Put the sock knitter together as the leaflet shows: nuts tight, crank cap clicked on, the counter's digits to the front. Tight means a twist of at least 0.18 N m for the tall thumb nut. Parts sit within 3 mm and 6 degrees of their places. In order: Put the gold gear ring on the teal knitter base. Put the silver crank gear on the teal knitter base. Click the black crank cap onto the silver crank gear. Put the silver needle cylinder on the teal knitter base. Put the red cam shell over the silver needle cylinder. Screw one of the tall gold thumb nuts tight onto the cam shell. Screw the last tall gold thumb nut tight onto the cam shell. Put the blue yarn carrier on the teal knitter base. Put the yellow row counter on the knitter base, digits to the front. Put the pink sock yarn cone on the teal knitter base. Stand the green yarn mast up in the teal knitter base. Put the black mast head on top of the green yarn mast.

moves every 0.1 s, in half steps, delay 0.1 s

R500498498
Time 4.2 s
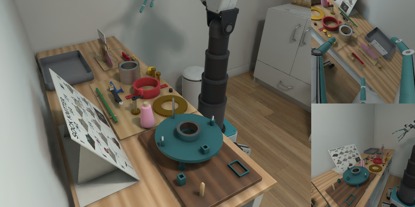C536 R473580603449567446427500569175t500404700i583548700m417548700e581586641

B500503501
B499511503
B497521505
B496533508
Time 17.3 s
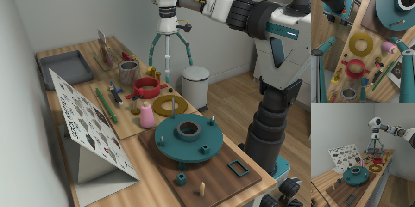C536 R508611462502600498408501462175t500404700i583548700m417548700e506558549

R498496509
R499496506
hold
hold
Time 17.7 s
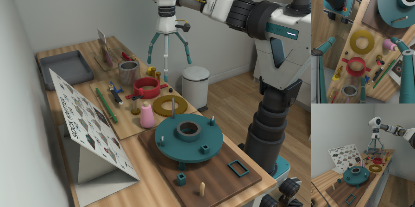C536 R507610464501600500408500462175t500404700i583548700m417548700e507557550

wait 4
R504496499
hold
hold
R504496499
hold
hold
R504476499t500503500i498499500m502499500
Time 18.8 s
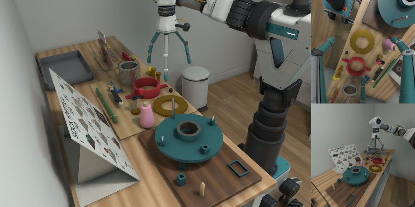C536 R507610464500600500408500462175t500404700i583548700m417548700e507557550

R504460499500504502500t500508503i490494504m510494504
R504468499500514502500t500502500i499499500m501499500
R504496499500526500500t500507502i490494503m510494503
R502530500500536500500t500516503i479488504m521488504e509506512
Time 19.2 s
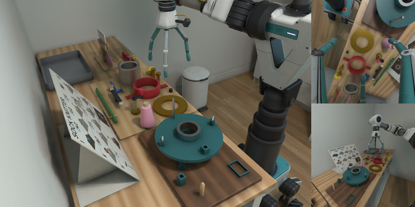C536 R507606464500600500406500466168t500409701i578545701m422545701e506556549

R502552500500542500500t500501500i498499500m502499500
R504564499500546500500t500491497i511507496m489507496
R504568499500546500500
R504568501500546500500
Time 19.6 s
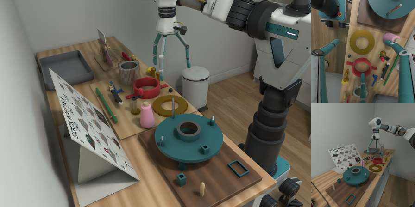C536 R507615464500600500400500490165t500409700i576544701m424544701e507558551

R504568501500546500500
R504568499500546502500
R504568499500544502500
R502572500500536500500
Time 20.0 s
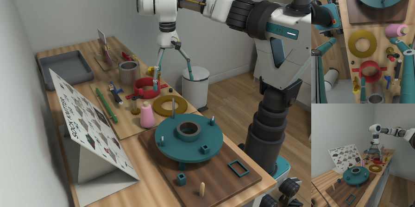C536 R507627464500600501402500518173t500407700i580547700m420547700e507562552

R504576499500524500500
R504566499
R504550499
R502530500e505502505
